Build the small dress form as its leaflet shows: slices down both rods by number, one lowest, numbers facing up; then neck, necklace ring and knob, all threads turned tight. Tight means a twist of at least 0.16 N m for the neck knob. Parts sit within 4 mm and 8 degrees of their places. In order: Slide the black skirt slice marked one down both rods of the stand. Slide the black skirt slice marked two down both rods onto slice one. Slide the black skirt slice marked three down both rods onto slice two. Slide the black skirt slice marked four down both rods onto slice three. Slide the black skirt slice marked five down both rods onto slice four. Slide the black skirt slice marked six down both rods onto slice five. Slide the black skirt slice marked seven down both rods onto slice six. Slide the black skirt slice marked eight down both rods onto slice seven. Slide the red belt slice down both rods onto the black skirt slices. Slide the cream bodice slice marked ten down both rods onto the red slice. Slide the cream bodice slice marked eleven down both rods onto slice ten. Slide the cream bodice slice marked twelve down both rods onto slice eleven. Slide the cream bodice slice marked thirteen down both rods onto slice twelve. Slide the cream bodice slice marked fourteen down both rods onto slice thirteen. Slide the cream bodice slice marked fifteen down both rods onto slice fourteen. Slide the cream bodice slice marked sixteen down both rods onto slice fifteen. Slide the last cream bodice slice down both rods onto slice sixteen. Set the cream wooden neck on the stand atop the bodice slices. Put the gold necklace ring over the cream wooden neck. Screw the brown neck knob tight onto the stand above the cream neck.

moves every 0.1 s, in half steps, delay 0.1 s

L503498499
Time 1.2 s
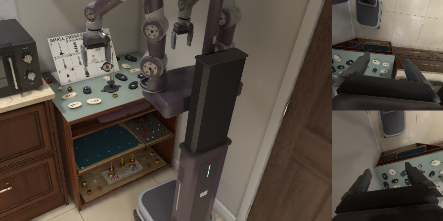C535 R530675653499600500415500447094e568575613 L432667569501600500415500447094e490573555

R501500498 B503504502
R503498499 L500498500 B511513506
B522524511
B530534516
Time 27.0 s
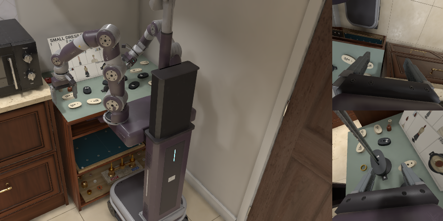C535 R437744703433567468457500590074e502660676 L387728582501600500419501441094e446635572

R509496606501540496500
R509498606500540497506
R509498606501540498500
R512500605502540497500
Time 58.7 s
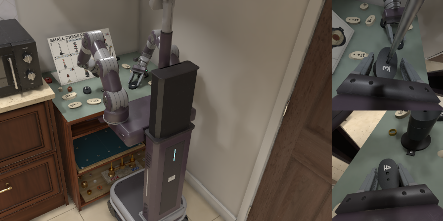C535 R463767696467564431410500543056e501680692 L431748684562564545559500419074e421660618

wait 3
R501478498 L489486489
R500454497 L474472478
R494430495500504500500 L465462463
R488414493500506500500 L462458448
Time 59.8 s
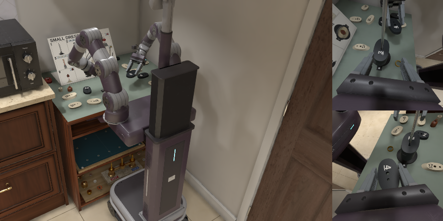C535 R459742694462565434413500550056e504664682 L422738668562564546559500419074e420652605

R469390484499516502500 L507488394497502500500
R469392484499516502500 L509490401
R468392483499518502500 L509494426
R466392481500518500500 L508496451
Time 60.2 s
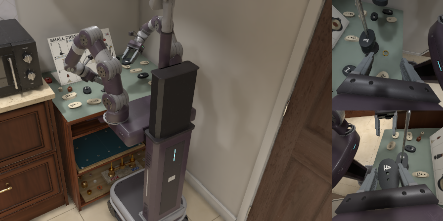C535 R452718691454564439420499560056e507652671 L423735646562564546559501420074e423645593

R462394481500518500500 L507496452
R453400479499520502500 L507496445
R436412478499522502500 L506496459
R424430481502522501500
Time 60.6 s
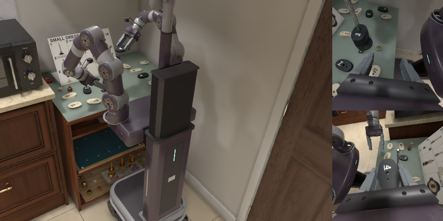C535 R443696686446564446429500571056e509645660 L424734635562564546559500419074e425643587

R436460488500518503500
R458490495499512502500
R473520499499508502500
R478540498500504500500
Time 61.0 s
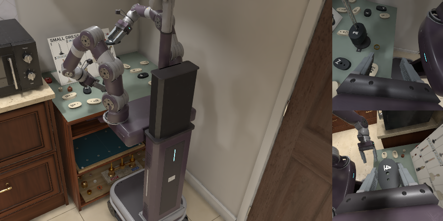C535 R430686683439564453439500579056e507643656 L424734633562564545559500419074e426643586

R490532497
R497514498
hold
hold
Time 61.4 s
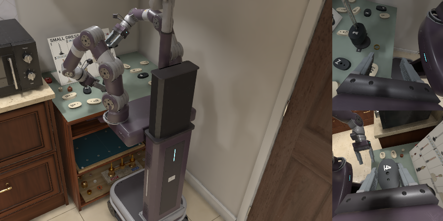C535 R427692683438564454440500580056e505644657 L425734633562564545559500419074e426643586

hold
R500498497
R499500494499500502500
R501502496
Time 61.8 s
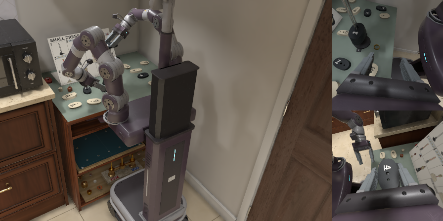C535 R427692683438564454440500580056e505644657 L425734633562564545559500419074e426643586

R501506498
R501510498
R502514497
hold
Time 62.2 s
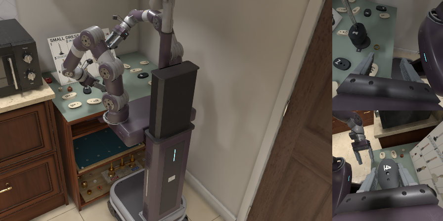C535 R426695683438563454440500580056e505645657 L425734633562564545559500419074e426643586

hold
hold
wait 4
R504510498
R504524498
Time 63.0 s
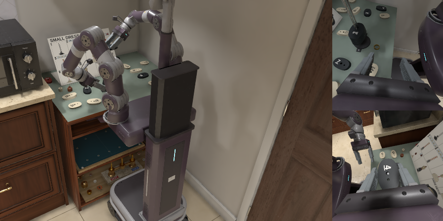C535 R426695683438563454440500580056e505645657 L425734633562564545559500419074e426643586

R504534498
R504544498
R504556498
R505560496
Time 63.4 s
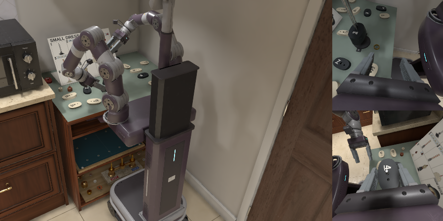C535 R426702683437563454440500580056e504646659 L424734633562564545559500419074e426643586

R505572496 L502498497
R505584496
R505592496
R505594496
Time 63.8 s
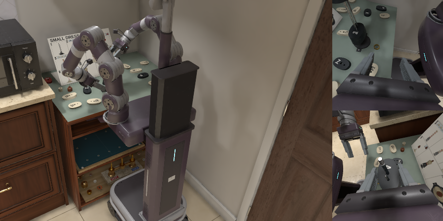C535 R426718683438563454440500580056e501650662 L424734633562564545559500419074e426643586

R504594495
R505590494
R506568495
R506544495498500499500
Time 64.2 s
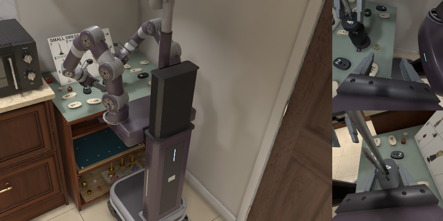C535 R426737683437563454440499580056e496657668 L424734633562564545559500419074e426643586

R506522495
R506512495498500499517
hold
hold
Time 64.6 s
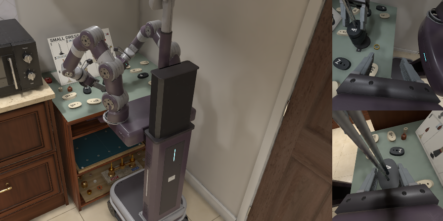C535 R426744683437563454441499581058e495660671 L424734633562564545559500419074e426643586

hold
hold
hold
hold
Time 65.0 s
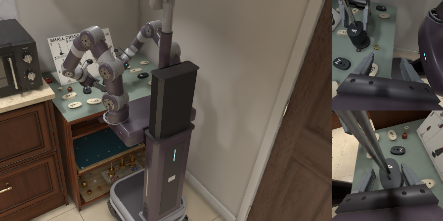C535 R427744683438563454441500580073e494661671 L425734633562564545559500419074e426643586

R514486508
R528472519
R544464532501506498500
R556464539501512496500
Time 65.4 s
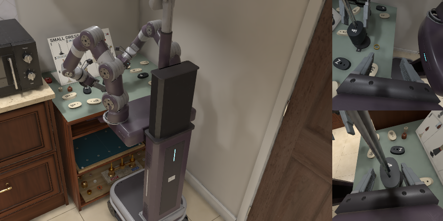C535 R430742685438563454441500581073e497659671 L424734633562564545559500419074e426643586

R564476542499522492500
R565490543499530489500
R565500540498534486500
R565504538498534486500
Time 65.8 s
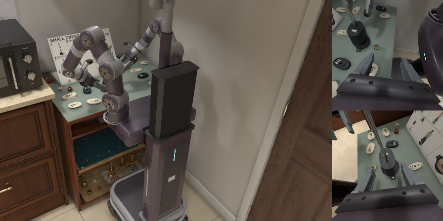C535 R442737694434566463454503589073e506654669 L425734633562564545559500419074e425643586

R563506536498536486500
R561508535499536484500
R561508535499536484500
R563508533499536484500
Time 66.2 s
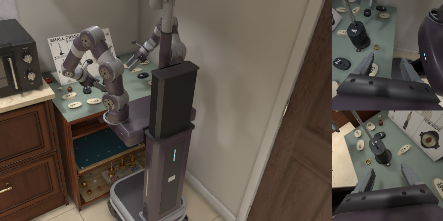C535 R456738702434572480479508597073e513650667 L425734633562564545559500419074e425643586

R562510531498534486500
R562510531500534487500
R562510531501536486500
R565510530499536484500
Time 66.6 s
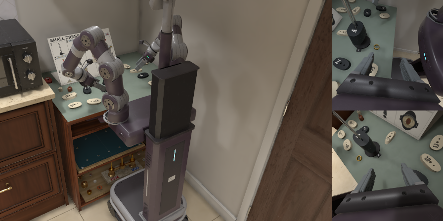C535 R469740709437578496505510599073e519648664 L425734633562564545559500419074e425643586

R565510530500536487500
R564512529500536487500
R565512528501536486500
R566512529501536486500
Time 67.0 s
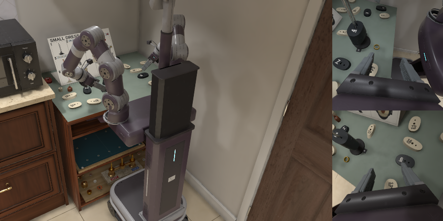C535 R483742716445583511532509594073e523646662 L425734633562564545559500419074e425643586

R568514527500538487500
R569516526500538487500
R569518526501536486500
R566520523500534487500
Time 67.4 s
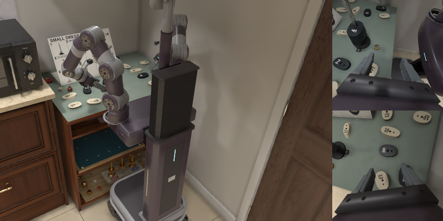C535 R497745722457587524557505582073e526645661 L425734633562564545559500419074e425643586

R548518517500526490500
R531518509501516493500
R524530506499512494500
R524542506499512494500
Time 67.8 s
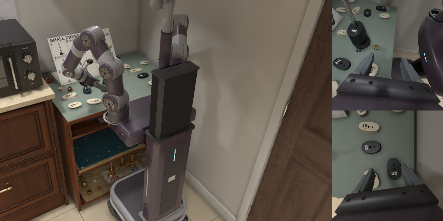C535 R507749726468590531571501570073e527646663 L425734633562564545559500419074e425643586

R515530504499508494500
R506510499500504497500
R501498498
hold
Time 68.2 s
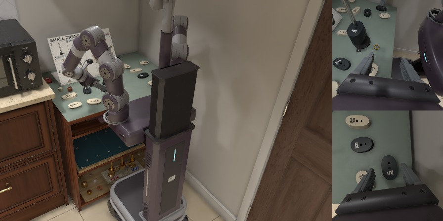C535 R510756727473591531575500566073e527649666 L425734633562564545559500419074e426643586

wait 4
R498498499
hold
hold
hold
R498516503
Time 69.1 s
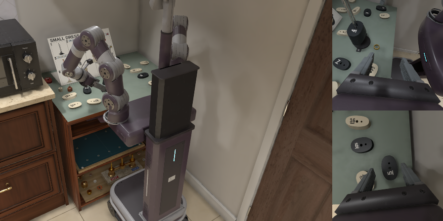C535 R510756727473591532576500565073e527649666 L425734633562564545559500419074e425643586

R495532509
R497540510500498500500
R498538509502498501500
R499528504
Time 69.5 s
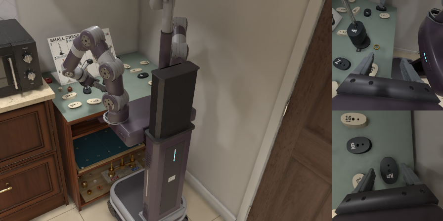C535 R509762729473591531575500566073e527653671 L425734633562564545559500419074e426643586

R500518500
Re499504512 Le500502500
R500502497
hold
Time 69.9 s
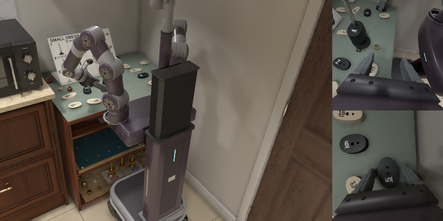C535 R509766730472591532575500566073e527656674 L425734633562564545559500419074e426643586

R501498498500500500460
R501496498500500500460
R501498498500500500460
R501498498500500500490
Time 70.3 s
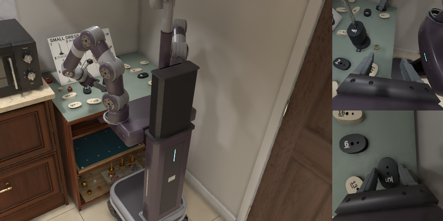C535 R509767730472591532575500566055e527656674 L425734633562564545559500419074e426643586

R500498497500500500490
R500498497500500500490
hold
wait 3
R501478498
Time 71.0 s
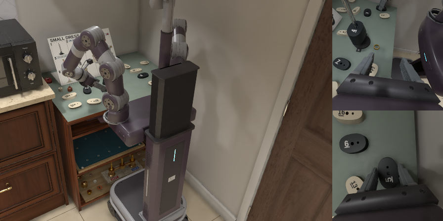C535 R509767730472591531575500566055e527656674 L425734633562564545559500419074e426643586

R500460497500502500500
R491458488500510500500
R482468481502522501500
R477482474500530500500
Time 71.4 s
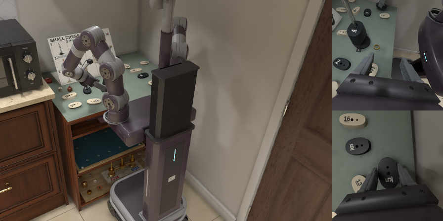C535 R508761729473591533577500564055e526651671 L425734633562564545559500419074e426643586

R472492471498534499500
R472496468498536499500
R473500466498536499500
R474500465498536499500
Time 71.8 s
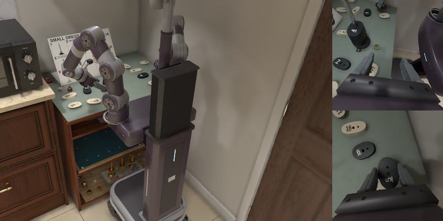C535 R502758723482591538590500543055e521648664 L425734633562564545559500419074e426643586

R474500465497536500500
R475500463497536500500
R477500464498536499500
R475500463498536499500
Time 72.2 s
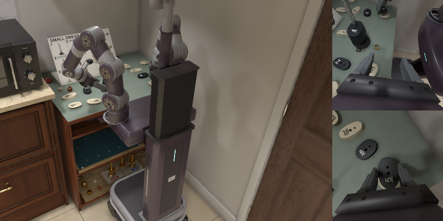C535 R497758716492591540599501516055e515646660 L425734633562564545559500419074e426643586

R475498463498536499500
R475496463500534500500
R477496462500534500500
R477494462500536500500
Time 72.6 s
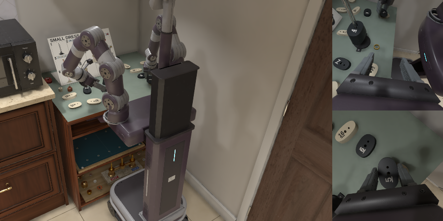C535 R491758708504591540599501489055e508645657 L425734633562564545559500419074e426643586

R477492462500536500500
R478492463500536500500
R477490462500536500500
R476490459500536500500
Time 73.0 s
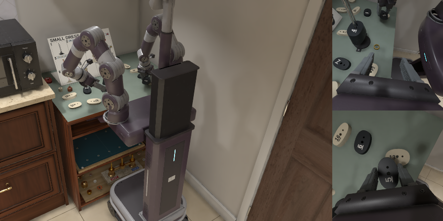C535 R485757700514591538593501463055e502644653 L425734633562564545559500419074e426643586

R476490459500536500500
R476490459499536502500
R476490459499536502500
R475496458500536500500
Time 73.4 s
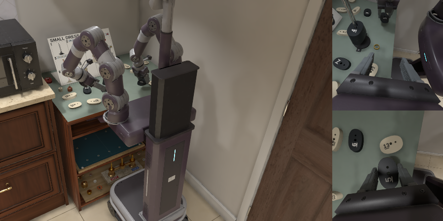C535 R480755690524591533580501439055e498645649 L425734633562564545559500419074e426643586

R476502459498536499500
R482506471497526500500
R489512484499514502500
R498532493499508502500
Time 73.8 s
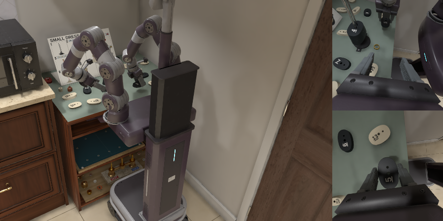C535 R475755682531592526563501422055e492646647 L424734633562564545559500419074e426643586

R499548494
R500536497500502500500
hold
hold
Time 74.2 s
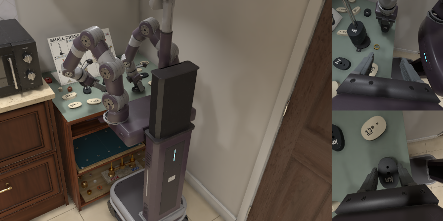C535 R474763681532592524559500420055e487651650 L424734633562564545559500419074e426643586

R503498500
hold
hold
hold
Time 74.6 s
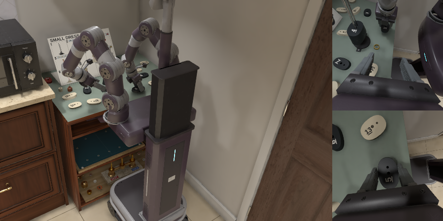C535 R474763681532592524559500420055e487651650 L425734633562564545559500419074e426643586

hold
R501506498502500501500
R501514498503500502500
R501516498
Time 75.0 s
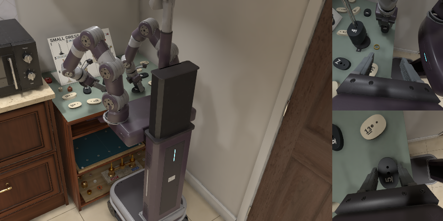C535 R474764681532592525559501419055e486651650 L425734633562564545559500419074e426643586

R501510498
R501506498
R501502498502502501517
hold
